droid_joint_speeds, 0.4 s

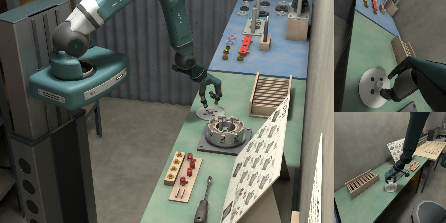R joints -59 49 119 -24 -9, 310 439 54, 8 -4 -100, 41 91 -1, 19, tips 15 23 124, 15 71 126, 6 43 74. Torso joints 774. Base. Camera 1182 -1097 1041, -50 71 -50, 83 56 -2

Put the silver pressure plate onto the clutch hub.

[-0.01, 0.10, -0.07, -0.03, 0.24, 0.80, 0.000, 0.000, 0.000, 0.000, 0.000, 0.000, 0.000, 0.000, 0.000, 0.000, 0.000, 0.000, 0.000]
